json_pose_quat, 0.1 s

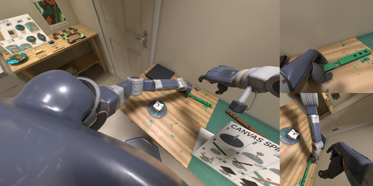R 481 -79 333, 38 -13 -91, 31 95 0, 47, tips 15 5 124, 14 89 125, 6 43 74, -10 40 66, -21 39 59. L 659 -65 17, 2 -41 -91, -100 3 -3, 22, tips 15 -21 124, 15 -72 125, 6 -43 74, -10 -40 66, -22 -39 60. Base. Head 34 57. Camera 92 38 676, 44 30 -84, 56 -83 0
{"right": {"position": [0.481, -0.079, 0.333], "rotation": [0.204, 0.155, 0.966, -0.033], "gripper": 0.047, "thumb": [0.015, 0.005, 0.124], "index": [0.014, 0.089, 0.125], "middle": [0.006, 0.043, 0.074], "ring": [-0.010, 0.040, 0.066], "little": [-0.021, 0.039, 0.059]}, "left": {"position": [0.659, -0.065, 0.017], "rotation": [0.138, 0.677, -0.705, 0.157], "gripper": 0.022, "thumb": [0.015, -0.021, 0.124], "index": [0.015, -0.072, 0.125], "middle": [0.006, -0.043, 0.074], "ring": [-0.010, -0.040, 0.066], "little": [-0.022, -0.039, 0.060]}, "base": [0.000, 0.000, 0.000], "head": [0.596, 1.000]}

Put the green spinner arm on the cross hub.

{"right": {"index": [0.015, 0.088, 0.125], "middle": [0.006, 0.044, 0.074], "ring": [-0.010, 0.040, 0.065]}, "left": {"gripper": 0.017, "thumb": [0.015, -0.026, 0.124], "index": [0.015, -0.068, 0.125], "little": [-0.021, -0.039, 0.060]}}
